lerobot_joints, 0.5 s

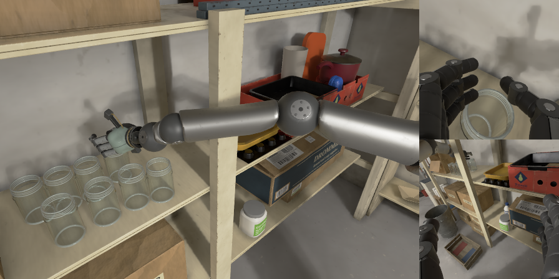R joints 45 45 -18 114 -65 31 165, 484 -59 1202, -1 99 -17, 99 -1 -13, 126, tips 0 -75 145, 23 74 147, 0 74 147, -23 74 147. L joints 132 68 102 36 31 -14 -53, 280 1103 1144, 46 83 -32, 88 -42 21, 27, tips 0 23 145, 23 -22 146, 0 -22 147, -23 -21 146. Torso joints 727. Camera -403 717 1568, 85 8 -52, 8 -100 -1
{"right_j1.pos": 45.3, "right_j2.pos": 45.1, "right_j3.pos": -18.2, "right_j4.pos": 114.3, "right_j5.pos": -64.8, "right_j6.pos": 31.2, "right_j7.pos": 164.8, "right_grip.pos": 100, "right_thumb_x.pos": 0.0, "right_thumb_y.pos": -75.3, "right_thumb_z.pos": 145.1, "right_index_x.pos": 23.0, "right_index_y.pos": 73.6, "right_index_z.pos": 146.7, "right_middle_x.pos": 0.0, "right_middle_y.pos": 73.6, "right_middle_z.pos": 146.7, "right_ring_x.pos": -23.0, "right_ring_y.pos": 73.6, "right_ring_z.pos": 146.7, "left_j1.pos": 131.9, "left_j2.pos": 67.8, "left_j3.pos": 101.7, "left_j4.pos": 36.2, "left_j5.pos": 31.0, "left_j6.pos": -14.0, "left_j7.pos": -52.7, "left_grip.pos": 22, "left_thumb_x.pos": 0.0, "left_thumb_y.pos": 23.2, "left_thumb_z.pos": 145.1, "left_index_x.pos": 23.0, "left_index_y.pos": -22.2, "left_index_z.pos": 146.4, "left_middle_x.pos": 0.0, "left_middle_y.pos": -21.8, "left_middle_z.pos": 146.7, "left_ring_x.pos": -23.0, "left_ring_y.pos": -20.7, "left_ring_z.pos": 146.3, "t1.pos": 726.7}

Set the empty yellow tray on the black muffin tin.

{"right_j1.pos": 45.3, "right_j2.pos": 45.1, "right_j3.pos": -18.3, "right_j4.pos": 114.3, "right_j5.pos": -64.8, "right_j6.pos": 31.2, "right_j7.pos": 164.8, "right_grip.pos": 100, "right_thumb_x.pos": 0.0, "right_thumb_y.pos": -75.3, "right_thumb_z.pos": 145.1, "right_index_x.pos": 23.0, "right_index_y.pos": 73.6, "right_index_z.pos": 146.8, "right_middle_x.pos": 0.0, "right_middle_y.pos": 73.6, "right_middle_z.pos": 146.8, "right_ring_x.pos": -23.0, "right_ring_y.pos": 73.6, "right_ring_z.pos": 146.8, "left_j1.pos": 132.4, "left_j2.pos": 67.2, "left_j3.pos": 101.0, "left_j4.pos": 38.1, "left_j5.pos": 32.4, "left_j6.pos": -15.4, "left_j7.pos": -53.1, "left_grip.pos": 22, "left_thumb_x.pos": 0.0, "left_thumb_y.pos": 23.6, "left_thumb_z.pos": 145.2, "left_index_x.pos": 23.0, "left_index_y.pos": -22.0, "left_index_z.pos": 147.1, "left_middle_x.pos": 0.0, "left_middle_y.pos": -21.9, "left_middle_z.pos": 147.0, "left_ring_x.pos": -23.0, "left_ring_y.pos": -18.5, "left_ring_z.pos": 145.2, "t1.pos": 726.5}
